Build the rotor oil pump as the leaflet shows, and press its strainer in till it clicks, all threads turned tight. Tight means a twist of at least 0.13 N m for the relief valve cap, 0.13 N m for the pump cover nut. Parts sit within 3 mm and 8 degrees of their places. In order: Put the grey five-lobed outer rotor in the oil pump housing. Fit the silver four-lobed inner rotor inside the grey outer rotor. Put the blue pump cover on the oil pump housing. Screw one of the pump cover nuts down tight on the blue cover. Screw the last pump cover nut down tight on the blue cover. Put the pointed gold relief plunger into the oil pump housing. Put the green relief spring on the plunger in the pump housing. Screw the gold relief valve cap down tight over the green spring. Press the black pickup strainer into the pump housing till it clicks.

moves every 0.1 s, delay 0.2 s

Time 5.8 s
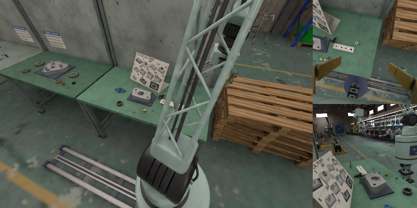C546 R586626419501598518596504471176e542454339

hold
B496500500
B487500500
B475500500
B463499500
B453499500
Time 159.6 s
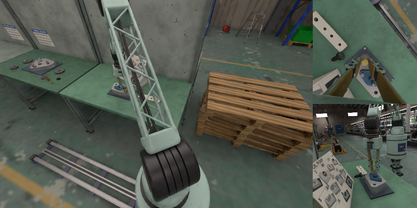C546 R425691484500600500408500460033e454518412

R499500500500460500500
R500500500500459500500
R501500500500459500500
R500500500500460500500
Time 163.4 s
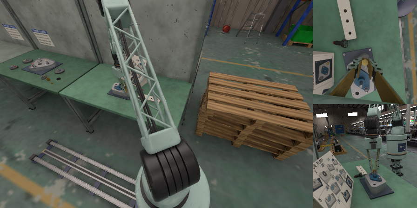C546 R425692484500600500430500429023e454518412

R500500501500541500500
R500500501500540500500
R500500500500540500500
R500500500500541500500
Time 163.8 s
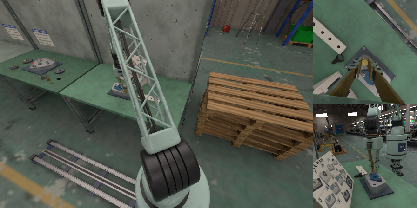C546 R425692484500600500401500484023e454518412

R500500501500541500500
R500500501500540500500
R500500501500541500500
R500500500500541500500
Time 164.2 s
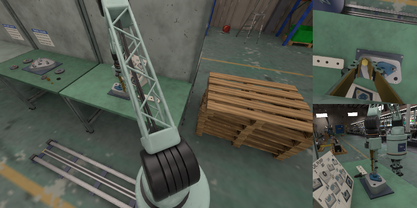C546 R425692484500600500410500544023e454518412

R500500500500540500500
R500500500500540500500
R500500501500541500500
R500500501500541500500
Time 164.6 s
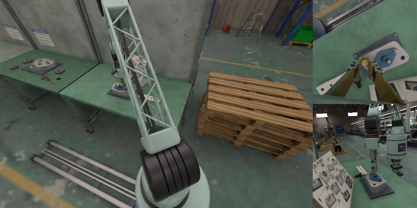C546 R425692484500600500453500588023e454518412

R500500500500540500500
R500500500500540500500
R500500500500541500500
R500500500500541500500
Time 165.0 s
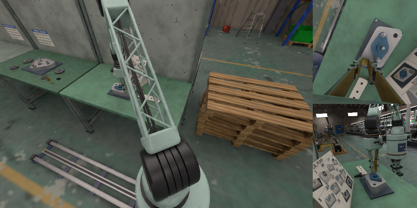C546 R425692484500600500513500599023e454518412

R500500500500541500500
R500500500500540500500
R500500500500532500510
R500500500500517500500
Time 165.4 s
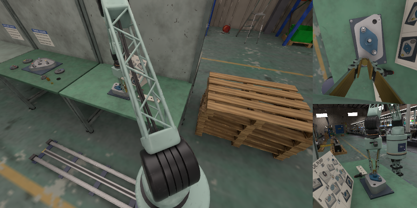C546 R425692484500600500569500572023e453518412

hold
hold
R500500500500491500500
R500500500500475500500
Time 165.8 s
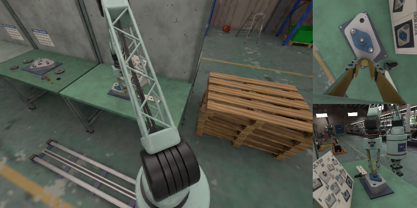C546 R425692484500600500584500555033e453518412

R500500500500463500500
R500500500500460500500
R500500500500460500500
R500500500500459500500
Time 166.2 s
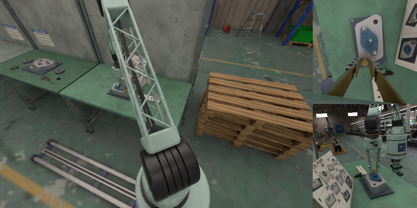C546 R425692484500600500549500587033e453518412

R500500500500459500500
R500500500500460500500
R500500500500460500500
R500500500500459500500
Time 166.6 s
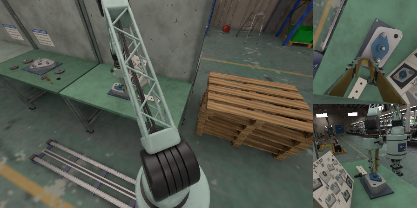C546 R425692484500600500488500599033e454518412

R500500500500459500500
R500500500500460500500
R500500500500460500500
R500500500500460500500
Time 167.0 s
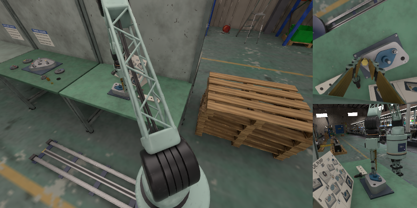C546 R425692484500600500438500579033e454518412

R500500500500460499500
R500500500500459499500
R500500500500459500500
R500500500500460500500
